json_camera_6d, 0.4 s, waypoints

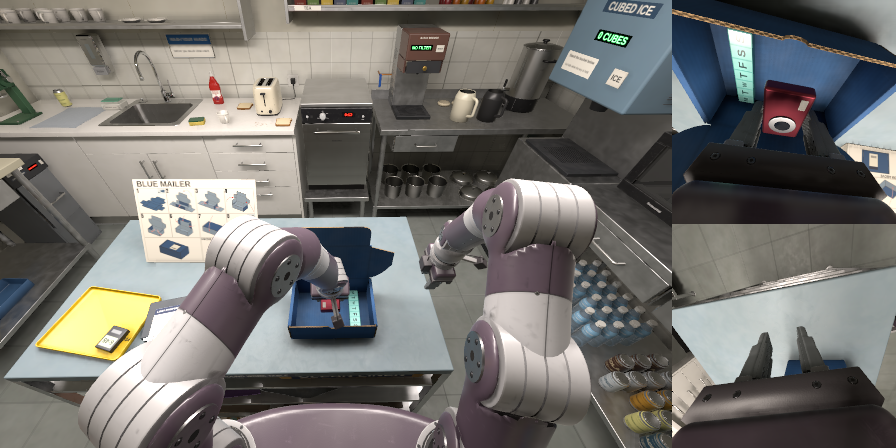R 265 156 762, 0 57 82, 0 82 -57, 36. L -17 207 768, -2 44 90, -100 2 -3, 56. Base. Head 0 43. Camera 1658, 0 -73 -69
{"right": {"position": [0.265, 0.156, 0.762], "rotation": [1.000, -0.006, -0.002, 0.004, 0.822, -0.569], "gripper": 0.036}, "left": {"position": [-0.017, 0.207, 0.768], "rotation": [0.031, 0.896, -0.444, -0.999, 0.020, -0.031], "gripper": 0.056}, "base": [0.000, 0.000, 0.000], "head": [0.000, 0.758]}

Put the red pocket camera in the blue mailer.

{"right": {"position": [0.265, 0.156, 0.762], "rotation": [1.000, -0.006, -0.001, 0.004, 0.822, -0.569], "gripper": 0.036}, "left": {"position": [-0.009, 0.259, 0.817], "rotation": [0.013, 0.898, -0.440, -1.000, 0.009, -0.010], "gripper": 0.053}, "base": [0.000, 0.000, 0.000], "head": [0.000, 0.758]}
